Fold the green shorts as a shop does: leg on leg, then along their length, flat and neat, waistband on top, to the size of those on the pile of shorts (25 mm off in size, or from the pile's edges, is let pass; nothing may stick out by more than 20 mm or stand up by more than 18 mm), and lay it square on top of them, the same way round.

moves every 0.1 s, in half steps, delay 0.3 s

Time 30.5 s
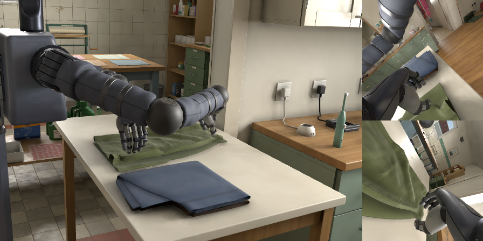C516 R530610595528590533456482588038t515521625i521573625m504573625r487574622l472575609e494569491 L464611544508598485454517587038t515480624i521427625m504427625r487427622l473424609e430579650

R438504461486502510500 L498510517507500504500
R448506468487500507500 L498512515507500504500
R458508476491500506500 L499512511505500503500
R471508483495500505500 L498512507502500501500
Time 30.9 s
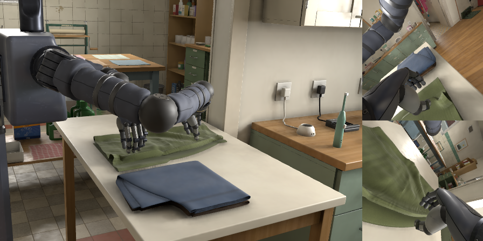C516 R514610584520596520459490591038t515521625i521573625m504573625r487574622l472575609e490565481 L463612548505599490453511588038t515480624i521427625m504427625r487427622l472424609e430577651

R480508489 L497514505
R488510495 L499514502
R493516496 L499514502
R495520497 L501514502
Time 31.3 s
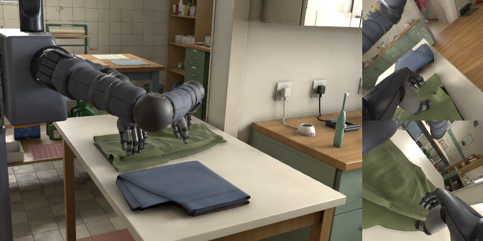C516 R506612579516598515459493591038t515521625i521573625m504573625r487574622l472575609e487563476 L463615551503600494453507588038t515480624i521427625m504427625r487427622l472424609e430577652

R495520497 L500514500
R495520497 L498514501
R496520499 L498514501
R498520499 L500512500
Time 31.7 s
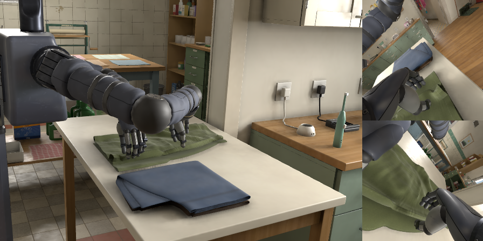C516 R505615578516598515459493591038t515521625i521573625m504573625r487574622l472575609e486564475 L463618551503600494453507588038t515480624i521427625m504427625r487427622l472424609e429579653

R498518501 L500510500
R500510500 L500506500
hold
hold
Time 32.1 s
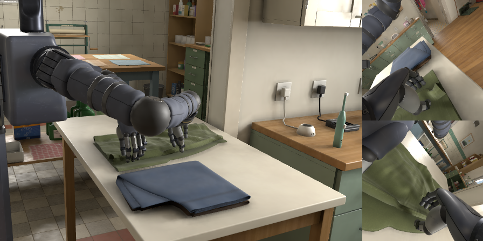C516 R504620578516598515459493591038t515521625i521573625m504573625r487574622l472575609e486565475 L462621551503600494453507588038t515480624i521427625m504427625r487427622l472424609e428580653

hold
R500500500t501504499i500499500r500498500l500498500 Lt501496500i500502500m500501500r500506500l500506500
Rt501512497i500494499m500497499 Lt501487498i500507499m500504499
Rt500504499i500498500m500499500 Lt501495499i500503499m500502499l500505500
Rt501511498i500494499m500497500 Lt500502500i500499500m500501500r500498500l500498500
R500500500t500496502i500501501m500501501r500495500l500495500 Lt500502501i500499501r500502500l500503500
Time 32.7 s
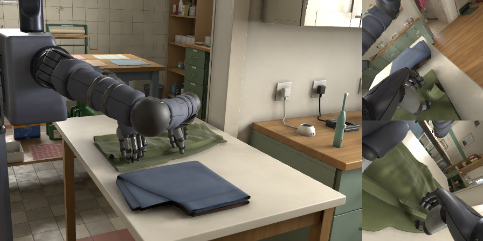C516 R504621578516598515459493591037t515521625i521573625m504573625r487574622l472575609e486565475 L463621551503600494453507588038t515480624i521427625m504427625r487427622l472424609e428581653

R499502498t501509498i500494499m500497499r500494500 Lt500490498i500506499m500503499
Rt499494501i500500501m500497500r500498500l501499500 Lt500498500i500501500m500501500l500502500
R500500500t500506499i500496499r500497500l501497500 Lt501487496i499507498m500505499r500503500l500502500
Rt499496502i500500501m500498501r500499500l500499500 Lt500504502i500501501m500502501r500500499l500499500
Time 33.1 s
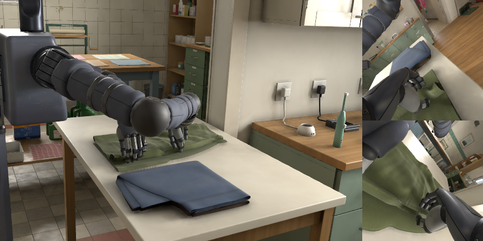C516 R504621578516598515459493591023t516531623i521568625m504571625r487572622l472573609e486565475 L463621551503600494453507588030t515475624i521430625m504429625r487431622l472429609e428581653

Rt500499501i500499500m500501500r500496500l500495500 Lt500501501i500500501m500499501r500501500l500502500
R499500498t501509498i500493499m500497499r500496500l500495500 Lt500492498i500504499m500502499r500502500l500503500
Rt500498500i500501500m500498500r500501500l500501500 Lt499503501i500499500m500501500r500499500l500499500
R500500500i500502501 Li500499500
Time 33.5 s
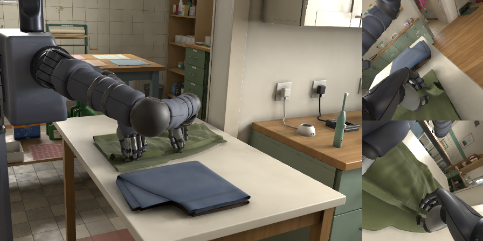C516 R504621577516598515459493591020t515532623i521565625m504568625r487566622l473568609e486565475 L463621551503600494453507588016t516466622i521436624m504433624r487435622l472433609e428581653

Rt499496502i500501501m500498501r501500500l500501500 Lt500506502i500500501m500502501r500501500l501500500
R500500500t500504499i500497499m500500499r500495500l500495500 Lt501495499i500502500m500501500r500504500l500504500
Rt501517495i499490497m500496498l500494500 L500502500t502481494i500508497m500504498l500505500
Rt500499500i499500500m500498500r500501500l501500500 Lt500501500i500501500m500502500r500499500l500500499
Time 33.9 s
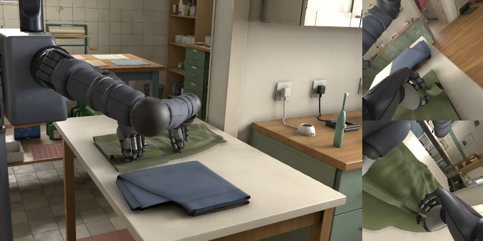C516 R504621577516598515459493591020t515531624i521565625m504566625r487565622l472567609e486565475 L463621551503600494453507588020t515469624i521435625m504434625r487434621l472432609e428581653

Ri500503501l500503500 Lm500501501r500498500l500498500
Rr500502500 Lt499511503i500497502
R502500499t500497501 Lt500504501
hold
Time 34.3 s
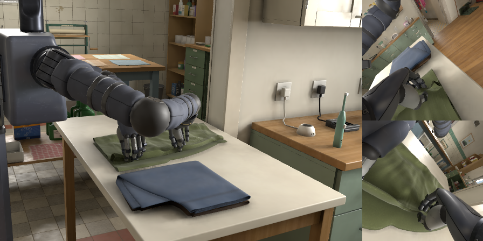C516 R504621577516598515459493591007t516539622i520559624m504563624r487562622l472563609e486565475 L463622551503600494453507588008t516461622i521439624m504437624r487438621l472436609e428581653

R500500500 Li500501500
hold
hold
hold
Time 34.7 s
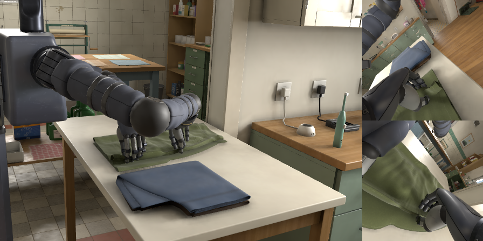C516 R504621577516598515459493591018t515530624i521563625m504563625r487564622l472566609e486565475 L463622551503600494453507588018t515470624i521437626m504437626r487436621l472434609e428581653

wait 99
L500498500
R499496498 L501496498
R501494496502500501500 L503492495
R504490493505500503500 L504488493502500501500
R504490493505500503500 L504488491
R504490493505500503500 L505490488
R504492493505500503500 L505492488
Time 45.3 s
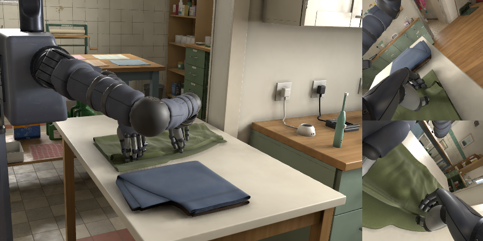C516 R504621577516598515459492591018t515530624i521563625m504563625r487564622l472566609e485565474 L463621551503600494453507588018t515470624i521437626m504437626r487436621l472434609e428580652

R506496490507500502500 L505494488502500501500
R506498490507500502500 L505498488
R506500490507500504500 L507500488502500501500
R506500490507500504500 L507500488502500501500
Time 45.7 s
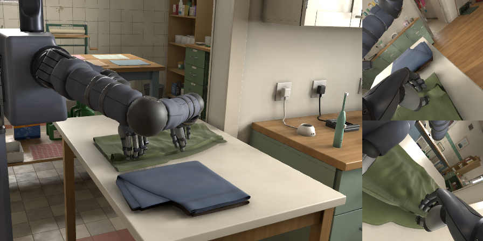C516 R505619575513597519460488591018t515530624i521563625m504563625r487564622l472566609e484564472 L464619548503600495453506588018t515470624i521437626m504437626r487436621l472434609e430579649

R506502490507500504500 L507502488502500501500
R504502491507500504500 L505502488502500501500
R504504491507500504500 L503504489504500501500
R504504493507500504500 L504504491
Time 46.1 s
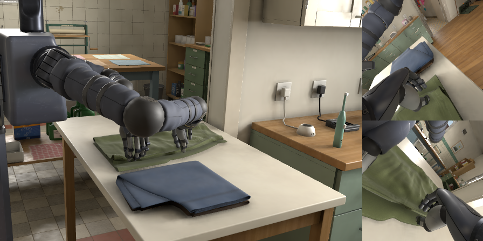C516 R507618573511596524460482590018t515530624i521563625m504563625r487564622l472566609e482564470 L465618546501600497453503588018t515470624i521437626m504437626r487436621l472434609e432578646

R502504493507500502500 L504504493502500501500
R503504495505500503500 L504504493
Re499494498
hold
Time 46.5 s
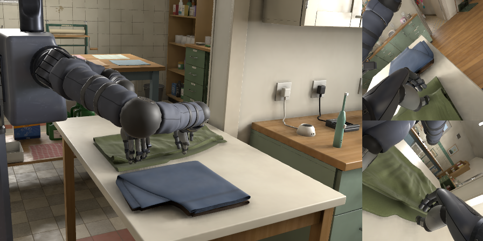C516 R507619572508595530461475589018t515530624i521563625m504563625r487564622l472566609e481564468 L467619543500600499453501588018t515470624i521437626m504437626r487436621l472434609e434577642

hold
hold
L500500500
hold
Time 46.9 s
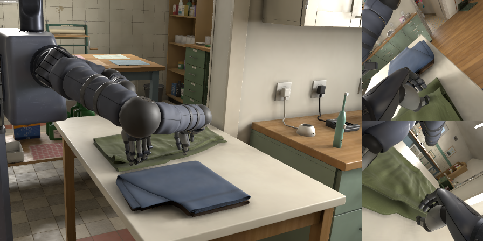C516 R508620571507595532461473588018t515530624i521563625m504563625r487564622l472566609e481564468 L467620542500600500453500588018t515470624i521437626m504437626r487436621l472434609e434577641

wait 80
R498498501498500499500t500497500i500503500m500503500r500503500l500503500 L496496499502500501500t500502500i500497500m500497500r500497500l500497500
R496496501493500496500t500496500i500504500m500504500r500504500l500504500 L494494500507500502500t500503500i500496500m500496500r500496500l500496500
R495496503490500494500 L493492498507500502500t500503500
R495496505488500495500t500497500i500503500m500503500r500503500l500503500 L493494498507500504500t500503500i500497500m500497500r500498500l500498500
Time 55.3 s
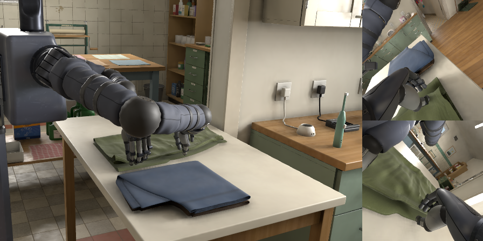C516 R508620571507595532461473588018t515530624i521563625m504563625r487564622l472566609e481564468 L467620542500600500453500588019t515470624i521437626m504437626r487436621l472434609e434577641

R495496505490500494500 L494496500507500504500l500498500
R497498503490502494500t500498500i500502500m500502500r500502500 L492496500507500502500t500502500i500498500m500498500r500498500
R497500503 L492498500
R497500503498500499500 L494500500
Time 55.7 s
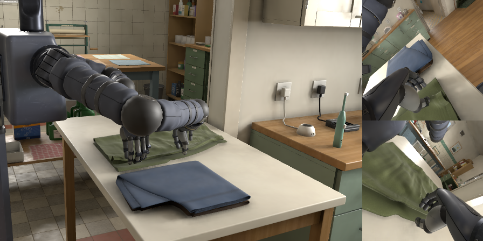C516 R507619571510596525460481590027t515526624i521568625m504568625r487568622l472571609e482563469 L466618542497600505453494588027t515474624i521432626m504432626r487432621l472430609e436575639

R499504502 L494504500501500502500
R501506502 L494508500e502496499
R500508500 L496512499
R498508501 L496512501
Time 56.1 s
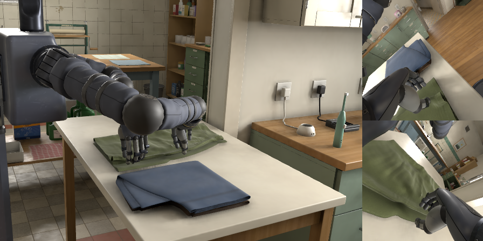C516 R507619572513597521460486591030t515525624i521569625m504569625r487570622l472571609e482563470 L464618542497600508453492588029t515475624i521431626m504431626r487430621l472429609e436573638

R498508501 L496512501
R501508502t500501500r500497500l500498500 L498512501t500499500i500502500m500501500r500504500l500503500
R499504502t501507499i500497500m500499500r500495500l500495500 L499508502t500498500m500502500r500502500l500501500
R499500502t500504500m500497500r500497500l500497500 Lt500496500i500503500m500504500r500503500l500503500
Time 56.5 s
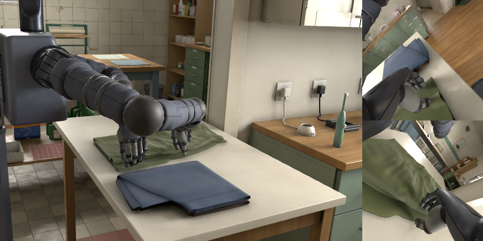C516 R506621572513597521460486591030t515525624i521569625m504569625r487570622l472571609e482563470 L463621542496600508453491588030t515475624i521431626m504431626r487430621l472429609e436574638

R497498505t501509498i500496499r500497500l501497500 L497498503t501486497i500508498m500504499r500506500l500506500
R497500505t502523492i500488497m500493498r500497500l501497500 L497498505t503474491i499515495m501507497l500507500
R497500505t504536483i499481493m500490496r500497500l500497500 L497500505t504465484i499520493m501510496r500506500
Rt504531483i499482493m500490496r500497500l500497500 L499500504t504473486i499515494m500509497l501503500
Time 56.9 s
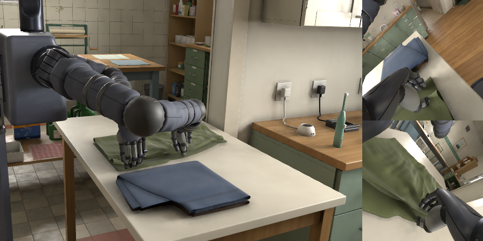C516 R506622572513597521460486591024t515529624i521567625m504568625r487566622l472568609e483564470 L463622542496600508453491588026t515474624i521433626m504433626r487433621l472431610e436575638

R499500504t503521488i499484494m500492498r500497500l500497500 L499500504t503481490i500513495m500506498r500503500l501502500
R497500505r500497500l500497500 L497500505t500514508i501498502m500499503r500502500l500503500
R497498505t503521488i500482493m501492497r500497500l500497500 Lt500513508r500505500l500506500
R497498505t504522488i500481493m501491497r500497500l500497500 L497500505t499509506i500501501m500500502r500505500l500506500
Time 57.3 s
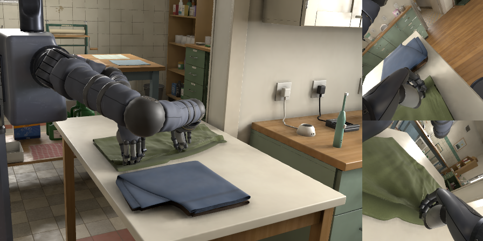C516 R506622573512597521460486591000t516549618i520560623m504561623r487562622l472564609e483564471 L462622543496600508453491588000t515449616i520444623m504443622r487440622l472438610e436575639

R497500505t504522487i500480492r500497500 L497500505t500500502i500503501m500503501r500505500l500506500
R497500505t504523487i500479492m501491497l500498500 L497500505t500496500i500504500m500504500r500505500l500506500
R497500505t504523486i501478491m501490496r500498500l500498500 L497500503t500495500i500505500m500504500r500505500l500506500
L497500503t500496500i500505500m500505500r500506500
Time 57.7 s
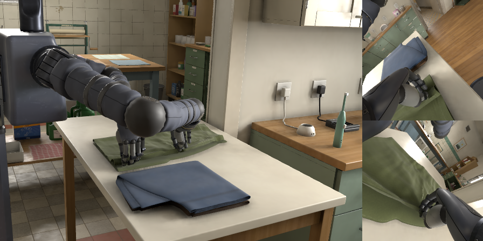C516 R505622574513597521460486591000t516550618i519561624m504559624r487558622l472560609e483564471 L462622544496600508453491588002t515460624i521443625m504443625r487445622l472444610e435575640

R499500502t504524486i502477491r500498500l500498500 L499500502t500496500i500506499
Li500507498m500505500
Rm500491496r500498500l500498500 Lt501495499
Rm500490496r500498500 Lt502479492i498513495m500506497
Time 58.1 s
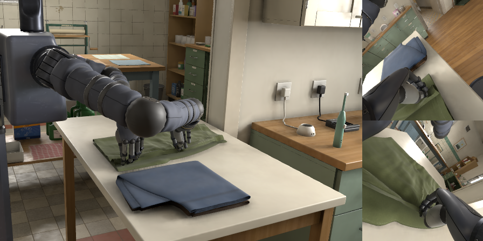C516 R505622575513597521460486591000t517550619i519561625m504558624r487556622l472558609e484565472 L461622545496600508453491588000t515457625i521447626m504448625r487452622l472451610e435575641

Rt503520488i490485493l500498500 Lt505463482i497520491m501510494
Rm501489495 Lt507455474i496526487m501512493
Rt504519487i493482491r500499500
Rt507519487i499478490m502486494r500498500l501499500
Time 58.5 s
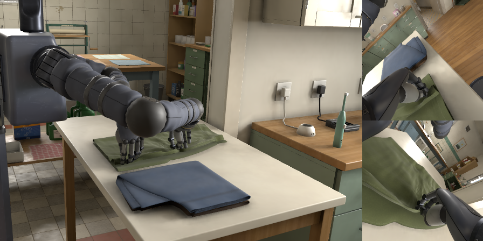C516 R505622575513597521460486591000t517555617i529554624m504557624r487554622l472556609e484565472 L461622545496600508453491588000t514455625i522449626m504451625r487453622l472451610e435575641

R500500500 Lm502513493
Rt506520487 Lm502513493
Rl500499500
Ri500478490
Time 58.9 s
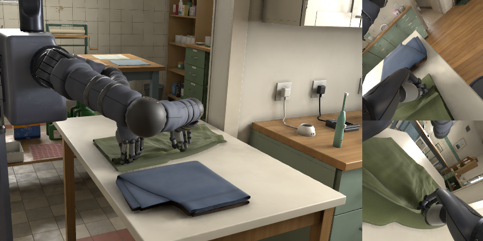C516 R505622575513597521460486591000t513556617i522555625m504559626r487552622l472554609e484565472 L461622545496600508453491588000t513450623i522450626m503451625r487453622l472451610e435575641

Lm502513493
Rm501485492 Li496525487
Rr500499500
Ri499487493
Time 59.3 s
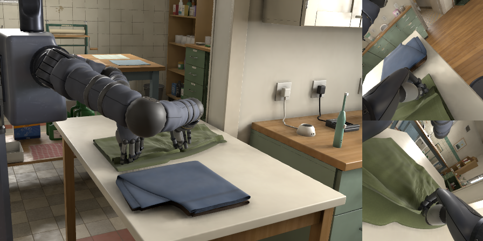C516 R505622575513597521460486591000t511557617i520556625m504559627r487552622l473553609e484565472 L461622545496600508453491588000t513448623i522451625m503451625r487453622l472451610e435575641

Rm500483491
hold
hold
Rt508516490
Rt508514491i500489494m503485492
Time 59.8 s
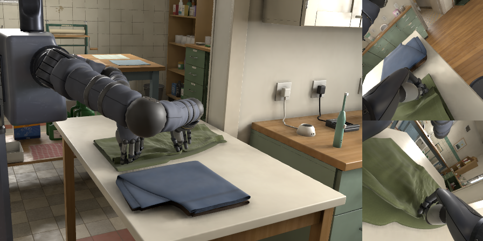C516 R505622575513597521460486591000t511560615i520547622m504561628r487551622l473553609e484565472 L461622545496600508453491588000t514449623i522450625m504451626r487453622l472451610e435575641

Rt506507497i501493496m503488494
Rt504500502i502498498m503490496
Rt503492506i502502500m502492497
Rt500485507i500507502m501497498
Rt499483507i500506502m501497498
Ri501505502
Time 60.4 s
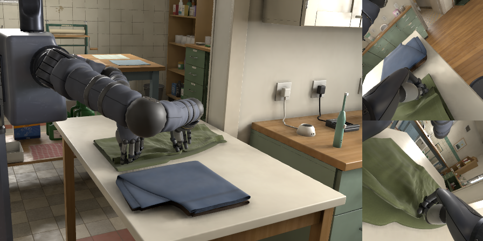C516 R505622575513597521460486591000t514560616i522547621m503557626r487551622l473553609e484565472 L461622545496600508453491588000t514449623i522451625m504451626r487453622l472451610e435575641

Rt498484506i501505503
hold
Rt498484505i502505503
Rt497485504
Ri502506502
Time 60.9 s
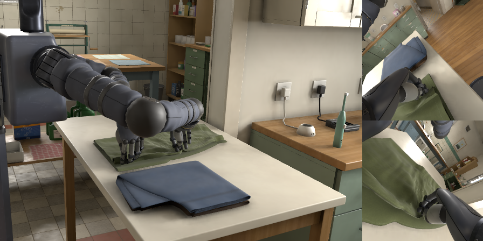C516 R505622575513597521460486591000t514557618i523550623m503558626r487551622l473553609e484565472 L461622545496600508453491588000t514449623i522451625m504451626r487453622l472451610e435575641

Rt497486504
Ri502507503
Rt498484506i501505503m500496500l500499500
Rt500493503i499498501m500495500r500496500l500496500
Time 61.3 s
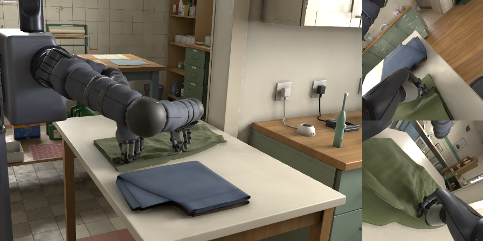C516 R505622575513597521460486591000t514554618i523549623m504557626r487551622l473553609e484565472 L461622545496600508453491588000t514449623i522451625m504451626r487453622l472451610e435575641

Ri498494500m500495500
Rt501501501i498493499m500494500
Rt502502500
Rt502503501i499497499
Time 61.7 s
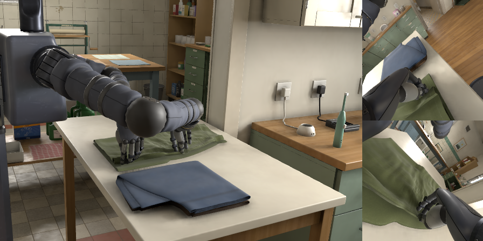C516 R505622575513597521460486591000t512539623i524554627m504552625r487549622l472551610e484565472 L461622545496600508453491588000t514449623i522451625m504451626r487453622l472451610e435575641

Rt502504500
Rt501505500m500498499
Rt501507499i499498499
hold
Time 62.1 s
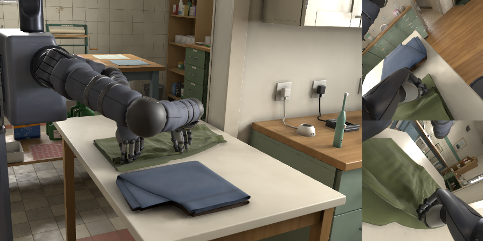C516 R505622575513597521460486591000t513539624i523549625m504548626r487547622l472549609e484565472 L461622545496600508453491588000t514449623i522451625m504451626r487453622l472451610e435575641

Rt502509498i498495498m501496498
Rt504523490i497487495m501492496
Rt507537479i496479489m502488493
Rt508541474i498475487m502486492
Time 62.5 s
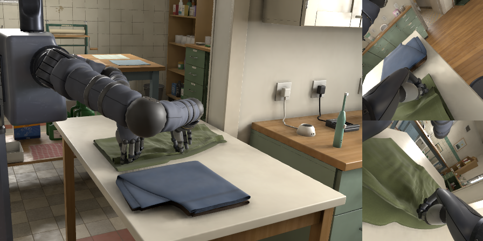C516 R505622575513597521460486591000t513541625i522549625m503549626r487547622l472549609e484565472 L461622545496600508453491588000t514449623i522451625m504451626r487453622l472451610e435575641

hold
Rt509534477
Rt509534478i497479488
hold
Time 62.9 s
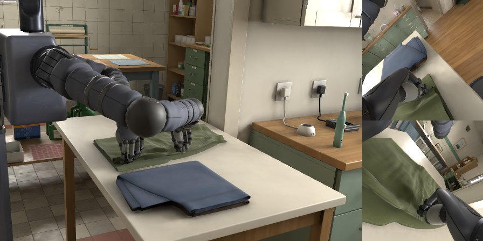C516 R505622575513597521460486591000t512548622i521547625m502548626r487547622l472549609e484565472 L461622545496600508453491588000t514449623i522451625m504451626r487453622l472451610e435575641

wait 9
R499498498 L499492498
R501498498502500499500 L501484498
L500484500498502499500
R500498500
L498500501500500500500
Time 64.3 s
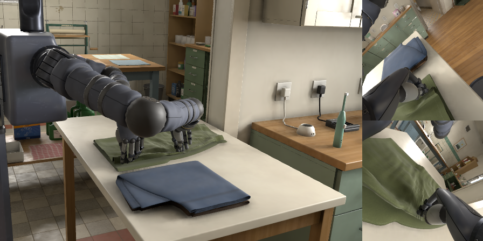C516 R505621575513597521460486591000t512549622i521545624m502549626r487547622l472549609e484565472 L461621545496600508453491588000t514449623i522451625m504451626r487453622l472451610e435574641

hold
L500500500
L500500500
hold
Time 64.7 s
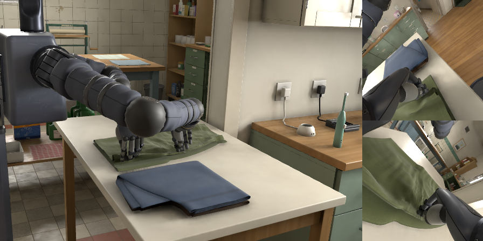C516 R505621575513597522460485591000t512549622i521545624m502549626r487547622l472549609e483564471 L461619545496600507454492588000t514449623i522451625m504451626r487453622l472451610e435574641

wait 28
L497492503498500499500
L494484508495500497500
R500502500 L490486515493498496500
L487492520491498496500
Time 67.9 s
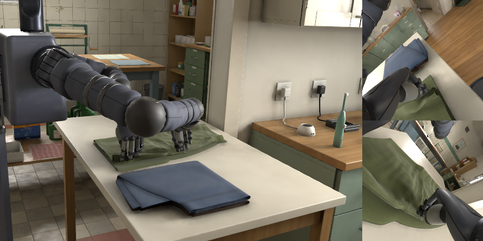C516 R505621575513597522460485591000t512549622i521545624m502549626r487547622l472549609e483564471 L461619545496600507454492588000t514449623i522451625m504451626r487453622l472451610e435574641

L488502518493500496500
L491512513495500497500
R500502500 L496520507
L498522501
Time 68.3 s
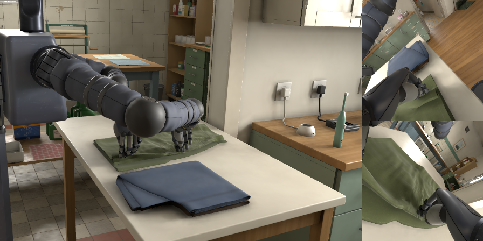C516 R505621575513597522460485591000t512549622i521545624m502549626r487547622l472549609e483565471 L459617547499600502453497588000t514449623i522451625m504451626r487453622l472451610e433575647

R499502498 L501520498
L501514498
L503508495r500499500
R501500498 L506502490
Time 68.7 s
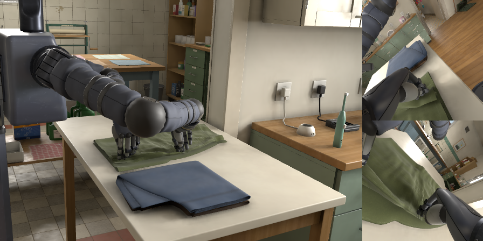C516 R505622575513597522460485591000t512549622i521545624m502549626r487547622l472549609e483565471 L458620549500600500453500588000t514449623i522451625m504451626r487453622l472451610e431578649

L507500488
R503500497 L507500486
R503500495 L507500486
L509502485
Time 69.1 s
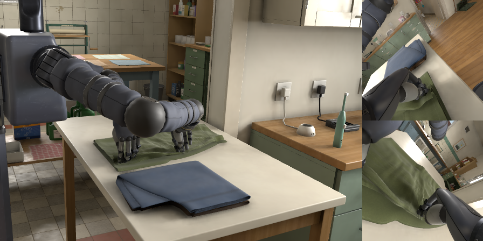C516 R505622575513597522460485591000t512549622i521545624m502549626r487547622l472549609e483565471 L459622548500600500453500588000t514449623i522451625m504451626r487454621l472451610e431579648

R501500496 L507500486
R503500495 L507500486
R503500495 L509500485
R503500495 L507500486
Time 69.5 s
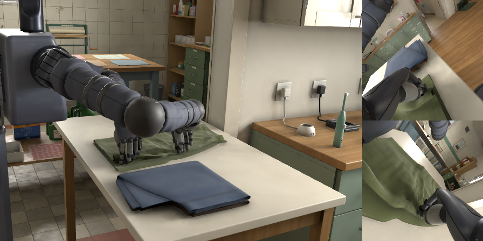C516 R506622574513597522460485591000t512549622i521545624m502549626r487547622l472549609e483564471 L460622545500600500453500588000t514449623i522451625m504451626r487453621l472451610e432579645

R503500495 L507500486
R501500496 L507500488
R501500496 L506500490
L504500493
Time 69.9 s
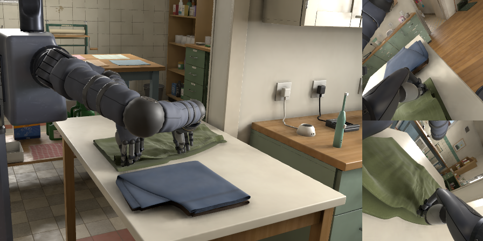C516 R506622573513597522460485591000t512549622i521545624m502549626r487547622l472549609e482564470 L462622542500600500453500588000t514449623i522451625m504451626r487453621l472451610e433579641

L501500496
R500500500
hold
hold
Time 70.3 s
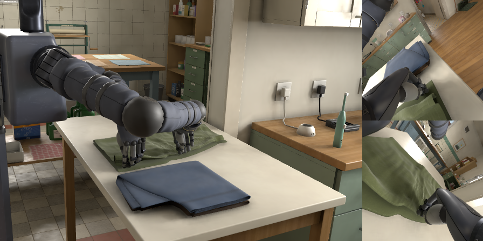C516 R507622572513597522460485591000t512549622i521545624m502549626r487547622l472549609e482564470 L464623540500600500453500588000t514449623i522451625m504451626r487453621l472451610e434579639

hold
hold
L500498500
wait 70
L499492498t507467480i496522489m501511494r500499500l500499500
L499484498t504482491i498513494m500507496r500498500l500498500
L499480498500502500500t502509500i500494500m500491500r500492500l500489500
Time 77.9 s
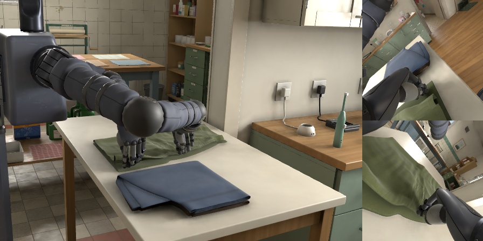C516 R507622572513597522460485591000t512549622i521545624m502549626r487547622l472549609e482564470 L464622539500600500453500588000t514449623i522451625m504451626r487453621l472451610e434579639

L499480498t501509502i498496501m501498500r500496500l500496500
L498480499t500518503i496489501m500491501r500491500l500491500
L498480499t501514503i498495500m500496500r500496500l500497500
L498482499t501523503i500488501m500490501r500489500l500493499
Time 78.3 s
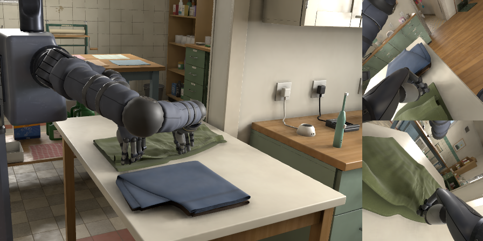C516 R507622572513597522460485591000t512549622i521545624m502549626r487547622l472549609e482564470 L464619539500600500454500589000t515448621i524450625m503448625r487448621l472445610e435577639

L496484501t501516504i501494502m500494502r500498500l500499500
L491486506t501518502i500489501m500489501r500492500l500492500
L486490516t500505500i499497500m500496500r500498500l501496500
L483490521t500511500i499490500m500489500r500490500l500489500
